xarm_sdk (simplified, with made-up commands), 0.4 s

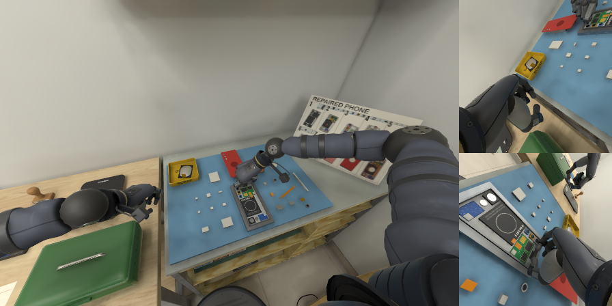R 495 -180 910, 21 -5 -98, -11 99 -7, 7, tips 18 31 106, 18 62 108, 6 44 66, -10 41 59, -22 41 54. L 440 168 969, 0 0 -100, -90 43 0, 6, tips 18 -32 106, 18 -61 108, 7 -43 74, -10 -40 66, -21 -39 59. Base. Camera 131 -20 1458, 71 -18 -68, -24 -97 0
right.set_servo_cartesian([495.1, -180.1, 909.9, -175.7, 11.7, -173.0])
right.set_gripper_position(61)
right.move_thumb(17.6, 31.5, 106.0)
right.move_index(17.8, 62.4, 107.9)
right.move_middle(6.4, 44.3, 66.4)
right.move_ring(-9.6, 41.5, 58.8)
right.move_little(-21.6, 41.1, 53.6)
left.set_servo_cartesian([439.8, 167.9, 968.6, -179.9, 0.0, -115.7])
left.set_gripper_position(49)
left.move_thumb(17.6, -31.8, 106.3)
left.move_index(18.2, -61.4, 108.1)
left.move_middle(6.6, -43.3, 73.9)
left.move_ring(-10.1, -40.2, 65.8)
left.move_little(-21.0, -38.9, 59.5)
base.move(0.0, 0.0, 0.0)

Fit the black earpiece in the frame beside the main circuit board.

right.set_servo_cartesian([495.4, -180.1, 903.5, -175.7, 11.8, -172.9])
right.set_gripper_position(27)
right.move_thumb(18.3, 32.9, 105.2)
right.move_index(17.8, 58.7, 106.2)
right.move_middle(6.5, 44.4, 66.4)
right.move_ring(-9.7, 41.6, 58.5)
right.move_little(-21.0, 40.3, 54.5)
left.set_servo_cartesian([439.8, 167.9, 968.7, -179.9, 0.0, -115.7])
left.set_gripper_position(54)
left.move_thumb(17.8, -32.1, 106.3)
left.move_index(18.2, -61.3, 108.0)
left.move_middle(6.5, -43.7, 73.5)
left.move_ring(-10.2, -40.4, 65.4)
left.move_little(-20.7, -38.8, 59.6)
